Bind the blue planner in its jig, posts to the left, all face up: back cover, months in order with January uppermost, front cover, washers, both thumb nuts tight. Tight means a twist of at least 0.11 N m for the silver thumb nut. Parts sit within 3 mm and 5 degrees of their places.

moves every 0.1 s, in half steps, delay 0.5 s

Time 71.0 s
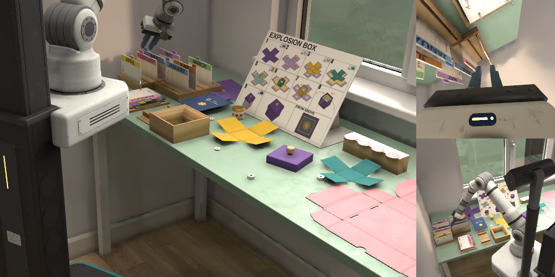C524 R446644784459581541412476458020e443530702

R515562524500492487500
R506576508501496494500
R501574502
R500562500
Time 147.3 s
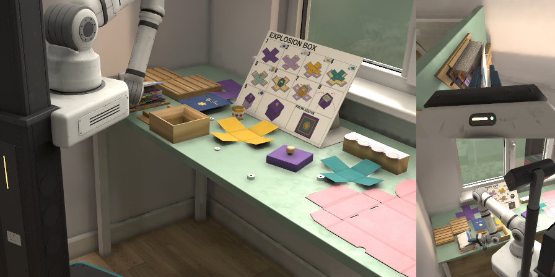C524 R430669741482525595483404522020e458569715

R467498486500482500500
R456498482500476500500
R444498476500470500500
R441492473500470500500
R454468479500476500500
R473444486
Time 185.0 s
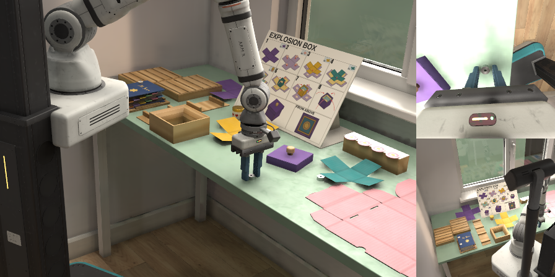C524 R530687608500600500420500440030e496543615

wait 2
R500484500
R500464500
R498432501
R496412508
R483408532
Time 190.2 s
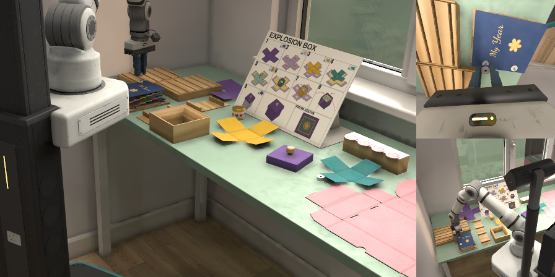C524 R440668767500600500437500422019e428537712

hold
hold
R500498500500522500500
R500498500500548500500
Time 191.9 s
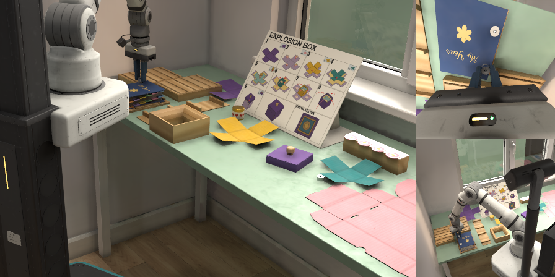C524 R440671767500600499432500573019e428539713

R498500501500612500500
R500502500500612503500
R500502500500614503500
R500502500500614500500
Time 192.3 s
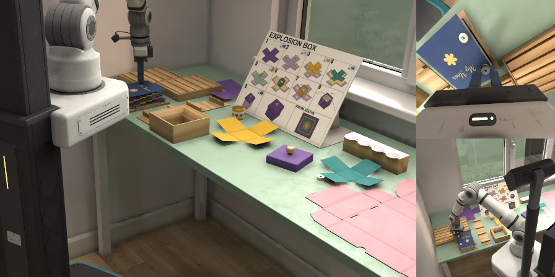C524 R440671767500600500506500600019e428539713

R500502500499610498500
R500502500500590500500
R500502500500566500500
R500502500500536500500
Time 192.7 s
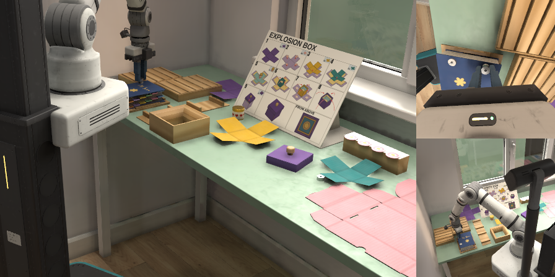C524 R440671767499600500576501565019e428539713

R500502500500514500500
hold
hold
R500502500500500500510
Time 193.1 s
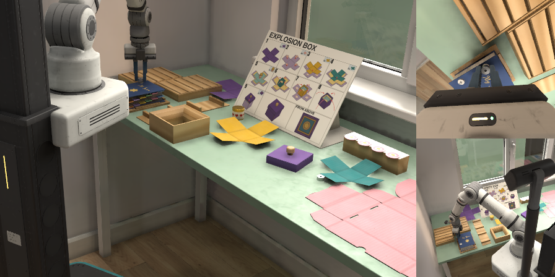C524 R440671767500600500600500505019e428539713

hold
hold
hold
R500500500500498500500
hold
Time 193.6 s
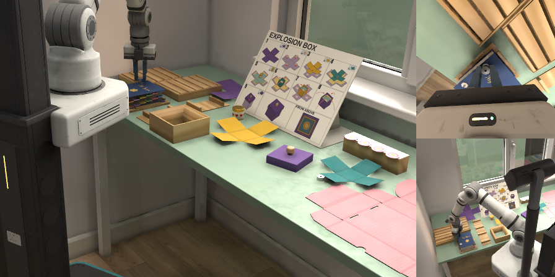C524 R440671767500600500600500498019e428539713

hold
R500498500500476500500
R500498500500450500500
R500498500500420500500
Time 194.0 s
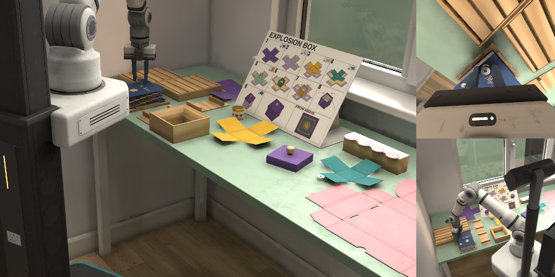C524 R440672767500600500600500499029e428539714

R500500500500400500500
R500500500500388500500
R499500498500386500500
R499500498500384500500
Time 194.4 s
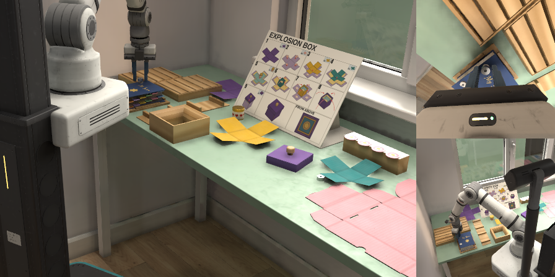C524 R440672767500600500599500516029e428539714

R500500500500384500500
R500500500500384500500
R500500500500386500500
R500500500500386500500
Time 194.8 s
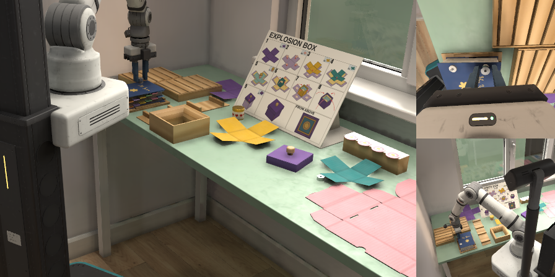C524 R440672767500600500561501579029e428539714

R500498500501386502500
R500498500501384502500
R502500499502384499500
R500500500502384499500
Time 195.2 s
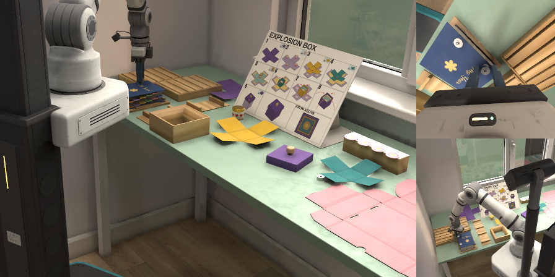C524 R440672767500600499483501599029e428539714

R500500500500386500500
R500498500500386500500
R502500499500384500500
R499500498502384499500
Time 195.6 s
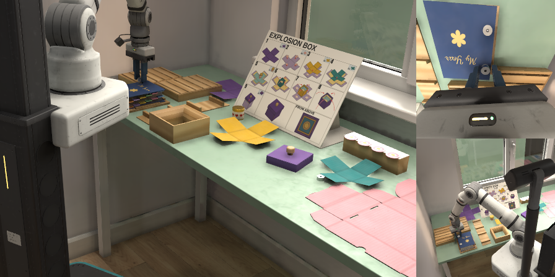C524 R440672767500600500416500555029e428539714

R500500500502386499500
R500498500502386499500
R500498500500384500500
R500500500500384500500
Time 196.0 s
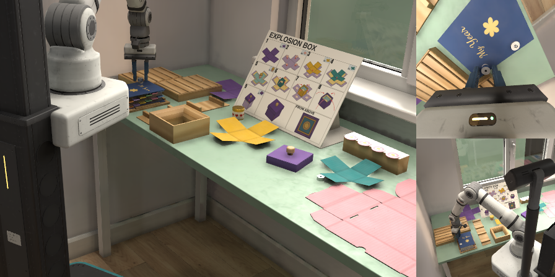C524 R440672767500600500403500476029e428539714

R500500500500386500500
R500500500502386499500
R500500500502384499500
R499500498500384500500
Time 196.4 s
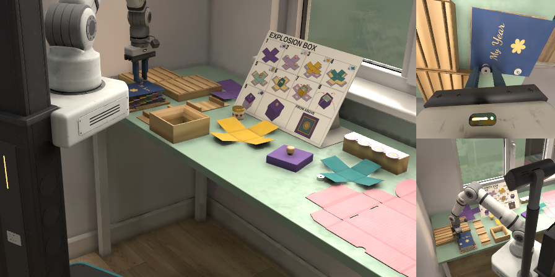C524 R440672767500600500452500412029e428539713

R499500498500388500500
R500498500500408500500
R500498500502432499500
R500500500500464500500
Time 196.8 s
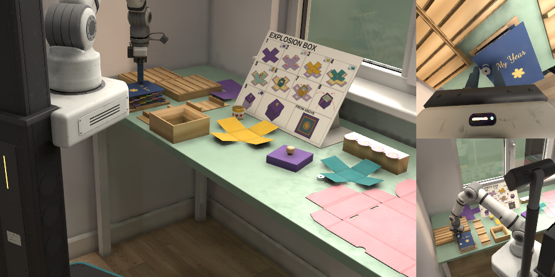C524 R440672767500600500531500405029e428539714

R500500500500488500500
hold
hold
R499500498500500500471
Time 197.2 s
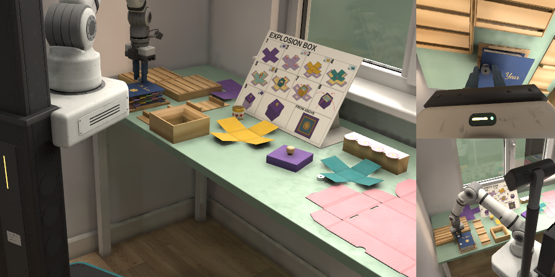C524 R440672767500600500583500444029e428539714

hold
hold
hold
hold
hold
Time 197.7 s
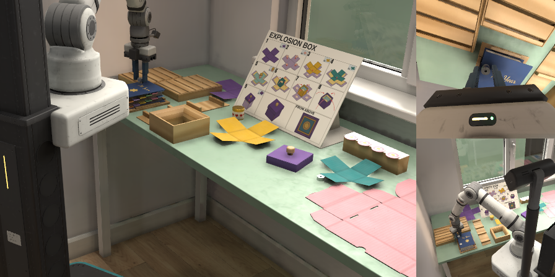C524 R440672767500600500586500449029e428539714

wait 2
R500498500500522500500
R500498500500550500500
R500500500500580500500
R500500500500600500500
R500500500500612500500
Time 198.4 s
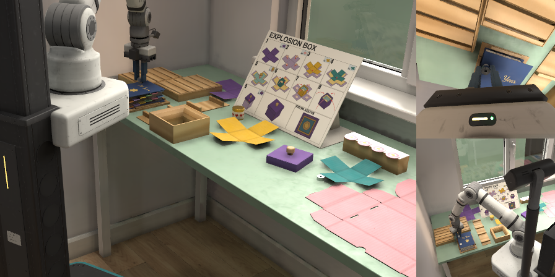C524 R440672767500600500586500449020e428539714

R500500500500616500500
R500500500500616500500
R500500500500614500500
R500500500498614501500
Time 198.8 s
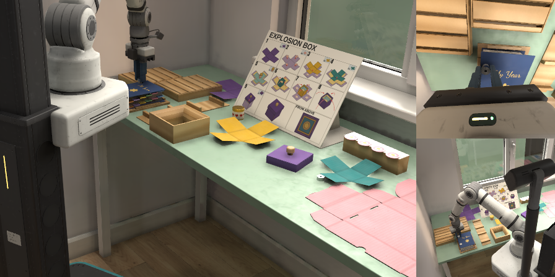C524 R440672767500600500559500419020e428539714

R500500500498616501500
R500500500500616500500
R500500500500614500500
R500500500500614500500
